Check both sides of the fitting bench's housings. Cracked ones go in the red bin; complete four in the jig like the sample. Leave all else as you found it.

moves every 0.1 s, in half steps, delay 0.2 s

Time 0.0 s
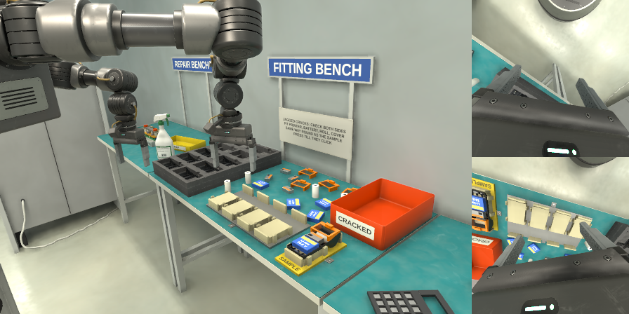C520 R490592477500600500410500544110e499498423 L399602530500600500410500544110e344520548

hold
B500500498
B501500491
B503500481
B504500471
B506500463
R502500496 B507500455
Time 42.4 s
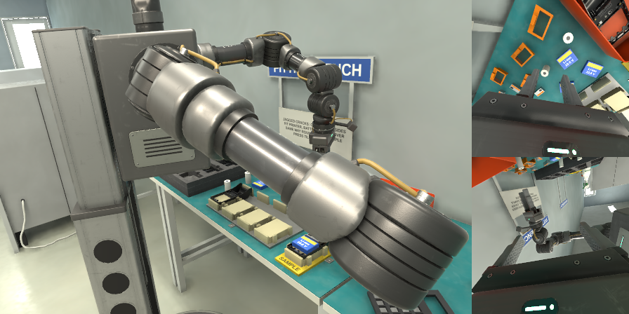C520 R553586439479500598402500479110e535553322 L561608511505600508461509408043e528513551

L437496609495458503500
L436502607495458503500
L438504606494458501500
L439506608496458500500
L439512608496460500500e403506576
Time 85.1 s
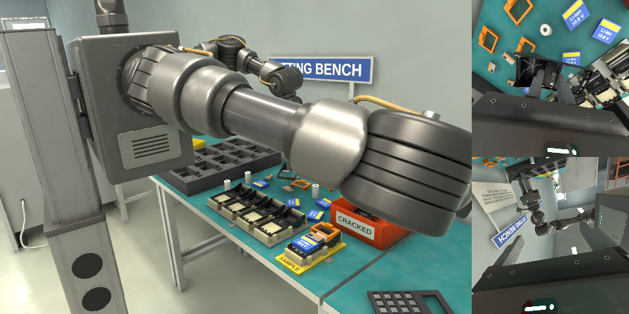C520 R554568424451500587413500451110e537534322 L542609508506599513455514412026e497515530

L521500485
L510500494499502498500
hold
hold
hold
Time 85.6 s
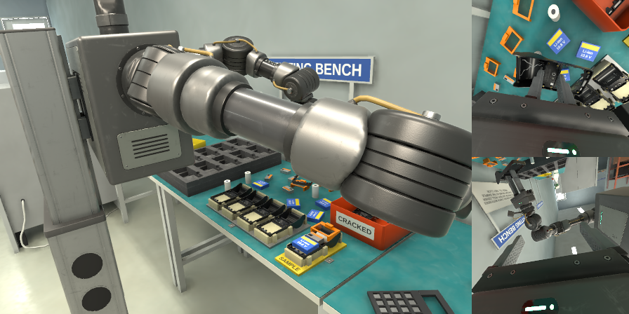C520 R554568424451500587413500451110e537534322 L551610501509599513447516416026e499516522

B502500496
B509500484
B518499467
R503502498 L503502498 B526499451
L507502496501500502500 B532498440
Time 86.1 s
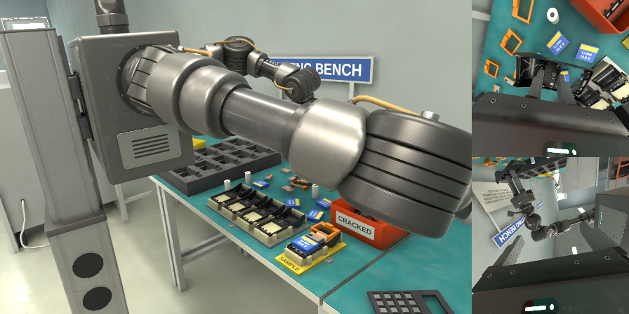C520 R555568422454500589411500454110e535534319 L554609498510599513445516418026e506516521

L502500496 B537498432
R501500497 B539497429
B538498432
B533498439
B527498450
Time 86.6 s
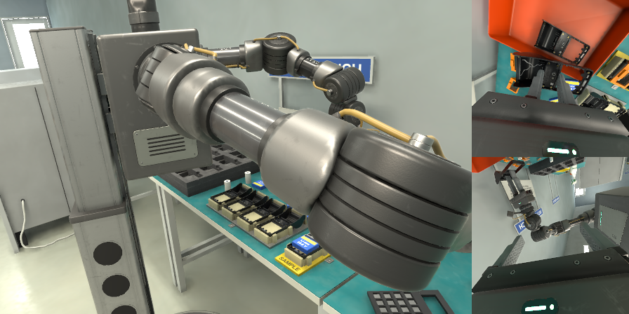C520 R566568397476500597403500476110e521534302 L582610472512599511428516433026e541516504

B519499464
R495496503 L497496502 B511499482
hold
L497498507
R498498504
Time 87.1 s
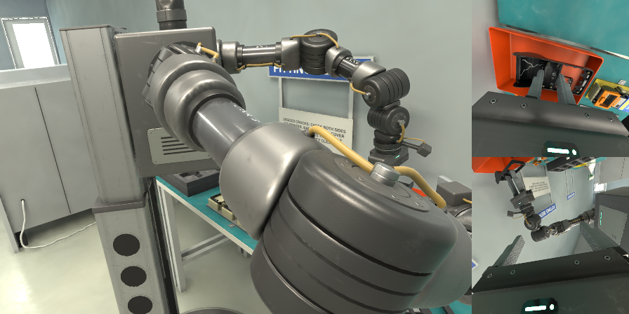C520 R570568383489500599401500489110e513534296 L596610454513599510419516444026e556516494

hold
hold
hold
hold
L498502501
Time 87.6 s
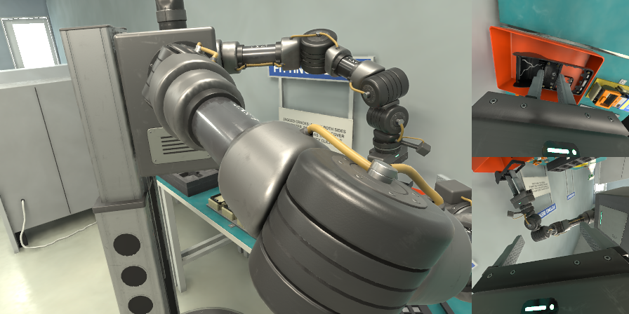C520 R569568383489500599401500489110e514534296 L596610455513599509419516443026e556516495

L499520498
L499544498
L499580498500502500500
L501606497
L499594498
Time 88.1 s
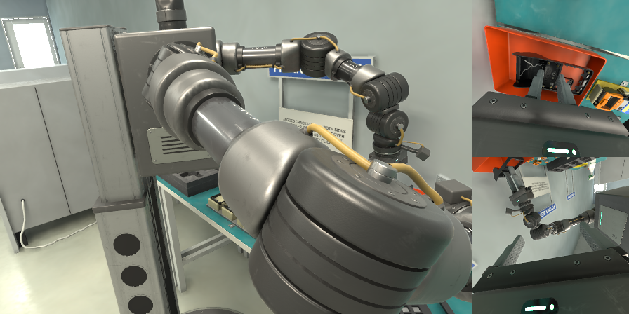C520 R569568384489500599401500489110e514534296 L595616455513599509419516443026e556522493

L500562500
L500534500
L500516500
hold
hold
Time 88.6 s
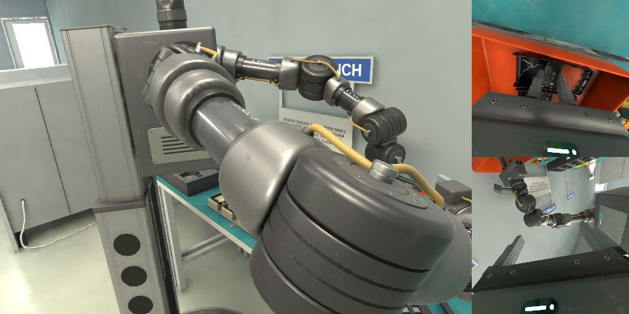C520 R569568384489500599401500489110e514534296 L595634455513599509419516444026e553534489

hold
L499500503500500500514
hold
L500500500
hold
hold
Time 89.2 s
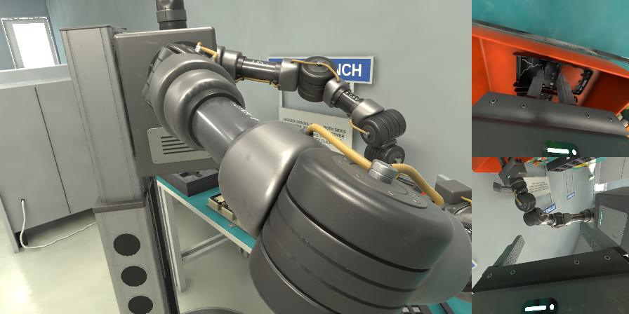C520 R569568384489500599401500489110e514534296 L595634455513599509419516444040e554534489

hold
L498490501
L500476500
L497450507500496500500
L486424516500492500500
L471418537498480501500
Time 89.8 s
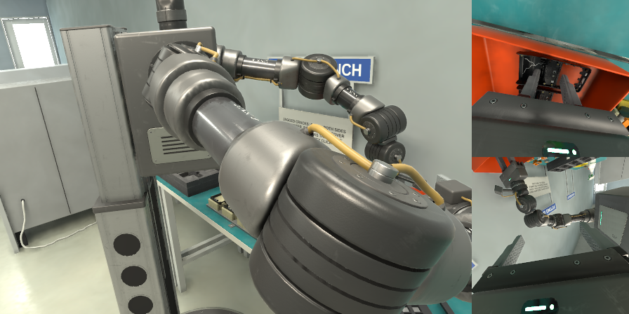C520 R569568384489500599401500489110e514534296 L595629455513599509419516443040e555530491

L450436561498466504500
L438456578496456505517
L432472584496452505500e502466599
L428484586496450505500e497470598
L427490584496450505500e491472592
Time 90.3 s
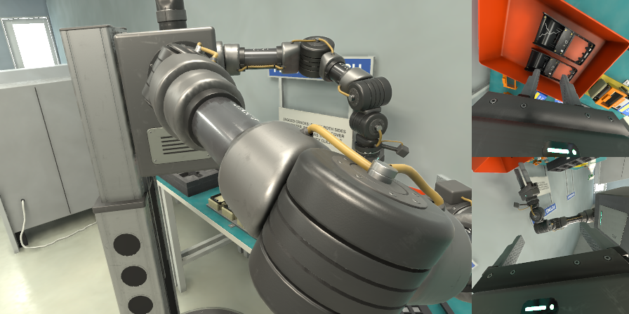C520 R569568384489500599401500489110e514534296 L583614471509599510440513421047e558518514

L427496587496450505500e486478595
L428500586495450503500e480490597
L426506585495450503500e474506603
L428508586495450503500e467512602
L429512583495450503500e461516601
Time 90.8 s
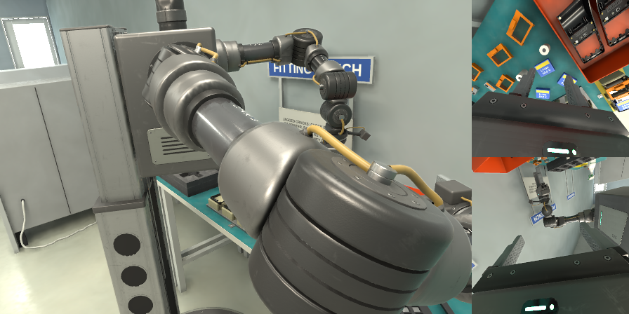C520 R569568384489500599401500489110e514534296 L564613493503600508480508402057e553514540

L429518583494450501500e454520601
L432520581496452500500e448520595
L431528582496452500500e440526590
L436536576495456499500e430542592
L442548570495458499500
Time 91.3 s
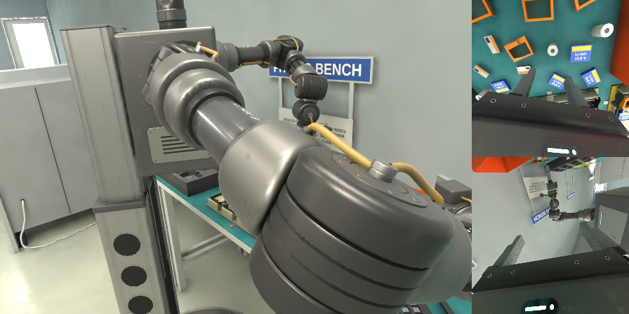C520 R569568384489500599401500489110e514534296 L546618515500600503525503403057e540520566

L456550555497468499500
L474544535500482500500
L489530513500492500500
L497516502
L498508501
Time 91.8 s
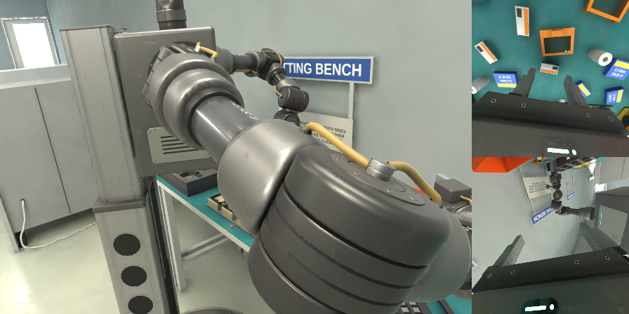C520 R569568384489500599401500489110e514534296 L536629527500600500548500412057e527530579

hold
hold
hold
hold
L506486494
L517472485500504500500
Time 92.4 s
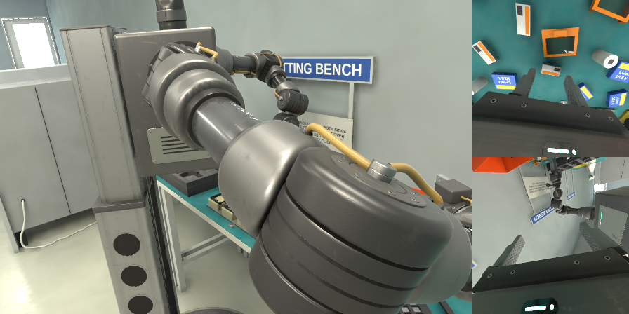C520 R569568384489500599401500489110e514534296 L536630527500600500548500412057e527531580

L541460468500508500500
L563454450500514500500
L580454435500518500500
L587460428500520500500e562464425
L591466426500518500500e559466417
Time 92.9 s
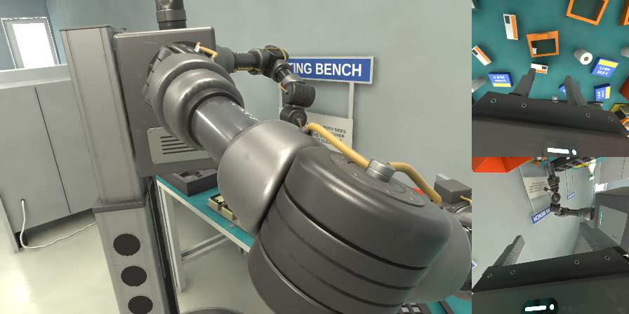C520 R569568384489500599401500489110e514534296 L546621519500600500541500409057e537524570

L593470427500520500500
L593476427500520500500
L592482428500520500500
L590488429499520498500
L581498434499518498500
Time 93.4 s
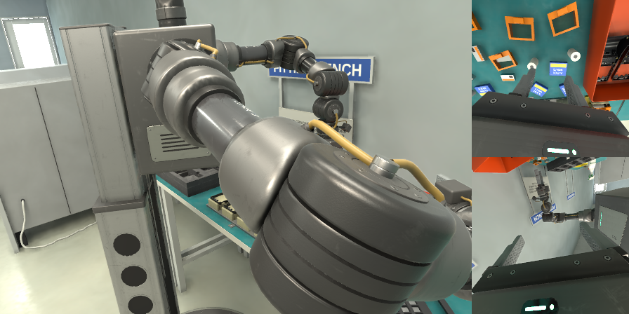C520 R569568384489500599401500489110e514533296 L570613500499600500524500403057e550517547

L560508452499512498500
L535516474502506499500
L517516490502504499500
L505510497499502498500
hold
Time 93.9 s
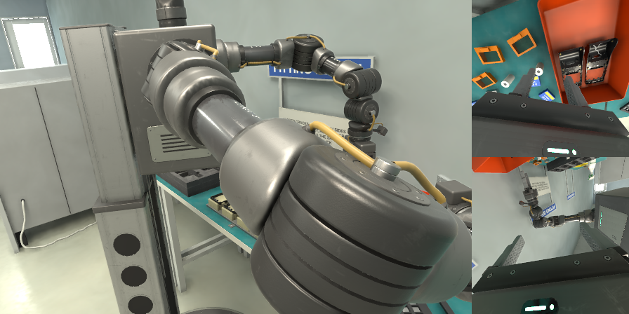C520 R569568384489500599401500489110e514533296 L586614486499600501513501401057e555519531

L498502501
hold
hold
B500500501
B496500509
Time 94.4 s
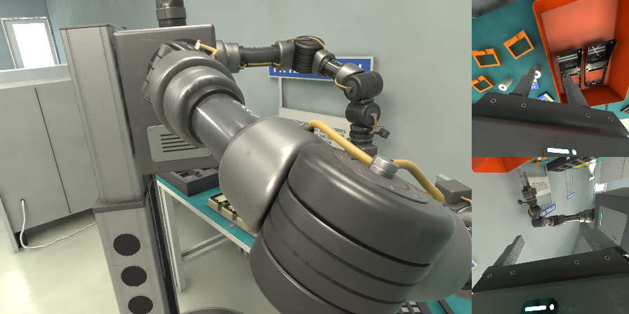C520 R569568384489500599401500489110e514533296 L586615486500600500512500401057e555519531

B490500524
R498498504 L498498504 B482499539
R497496507 B476499548
L496498505 B472499555
B470499559
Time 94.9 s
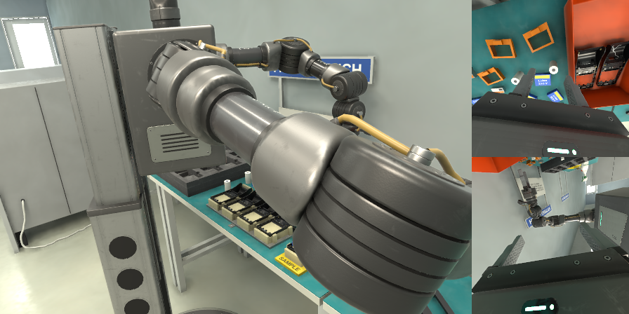C520 R570568398477500597403500477110e525534304 L574615502500600500524500403057e537519542

R499500498 B470499562
L500500500 B471499559
B475499552
L500500500 B481500541
B488500525
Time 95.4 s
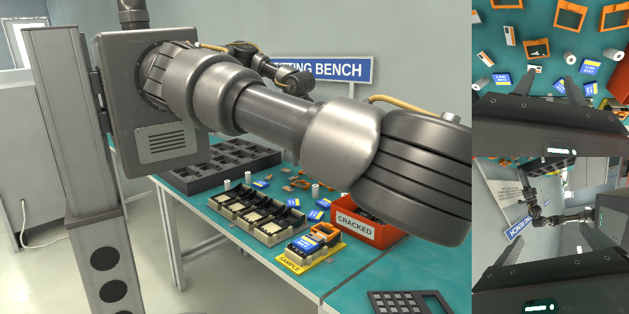C520 R562568423455500589411500455110e541534321 L542615525500600500546500411057e497519556

R504502495 B496501510
L505502497
R503502498
hold
hold
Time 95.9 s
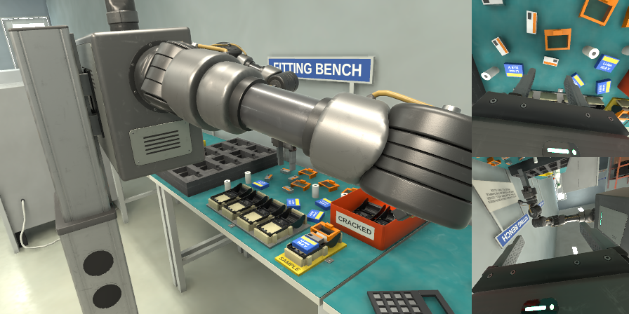C520 R560568426451500587413500451110e542533324 L536615527500600500550500413057e490519557

hold
hold
hold
hold
hold
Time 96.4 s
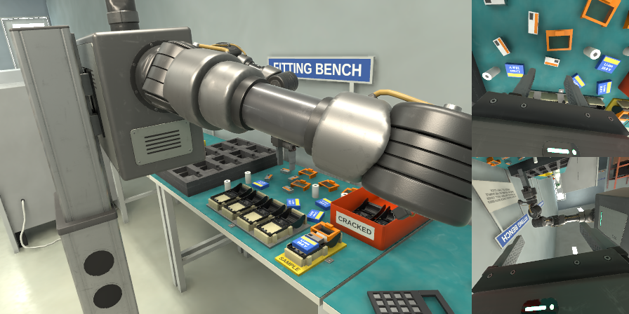C520 R560568427451500587413500451110e543534324 L535615528500600500550500413057e489519557

L500512500 B500500500
L500526500
L502546499
L502560499
L502554499
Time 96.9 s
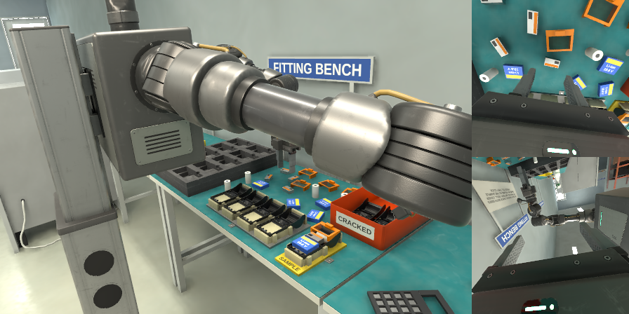C520 R560568427451500587413500451110e543534324 L536621528500600500550500413057e489523556

L500536500
L502518499
L500510500
L500504500
hold
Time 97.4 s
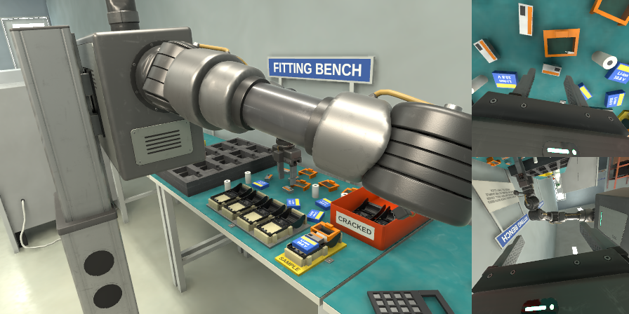C520 R560568427451500587413500451110e543533324 L536630528500600500550500413057e490529554

hold
hold
L500512500
L502524499
L502532499
L500530500
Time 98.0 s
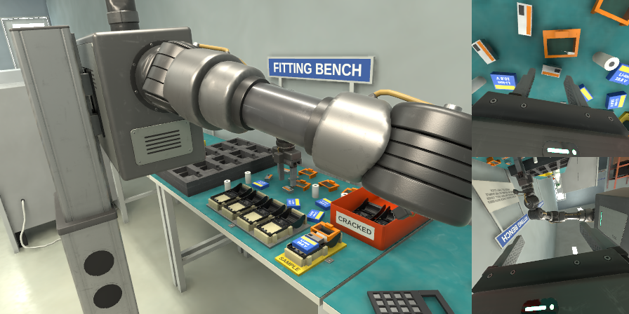C520 R560568427451500587413500451110e543534324 L536632527500600500550500413057e490531553

L498520501
L500512500500500500476
hold
L499504498
hold
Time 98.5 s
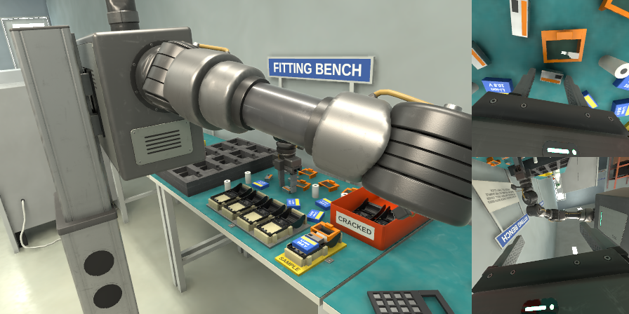C520 R560568427451500587413500451110e543534324 L536637528500600500550500413049e491535552

hold
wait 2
R496498509493498497460 L500482500500502500490
R495500522485494491460 L498464497500506500500
R488520542472490482460 L492448486500528500500
R484546559458484474468 L483444473499552503500
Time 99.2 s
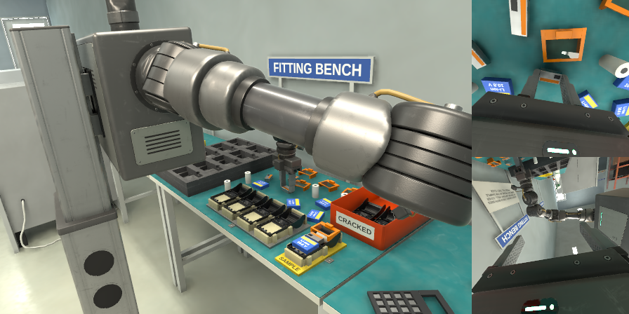C520 R560568428450504587413500450100e544532326 L536635527500600500549500413041e490532553

R482564567451482466500 L481450465498566501500
R484572566449482463500 L478464460500572500500
R483576564452482464500 L478476460500574500500e512458485
R485578563453480461500 L478478457500576500500e515462482
R488580561454480460500 L477482458500576500500
